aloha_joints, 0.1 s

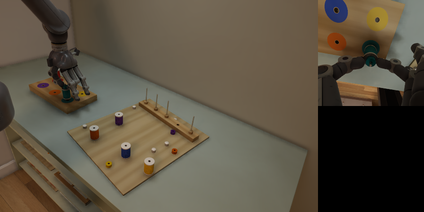R joints -51 55 -31 102 35 42 69, 544 243 100, 0 0 -100, 3 -100 0, 23, tips 0 -25 157, 30 95 176, 0 22 159, -30 95 176. Torso joints 897. Base. Camera -55 -521 606, 76 37 -53, 49 -87 8
[-0.891, 0.960, -0.545, 1.783, 0.614, 0.737, 1.212, 0.15, 0.000, -0.025, 0.157, 0.030, 0.095, 0.176, 0.000, 0.022, 0.159, -0.030, 0.095, 0.176, 0.897, 0.000, 0.000, 0.000]

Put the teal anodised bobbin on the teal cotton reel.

[-0.900, 0.938, -0.558, 1.793, 0.598, 0.751, 1.215, 0.16, 0.000, -0.025, 0.157, 0.030, 0.109, 0.168, 0.000, 0.024, 0.159, -0.030, 0.109, 0.169, 0.897, 0.000, 0.000, 0.000]
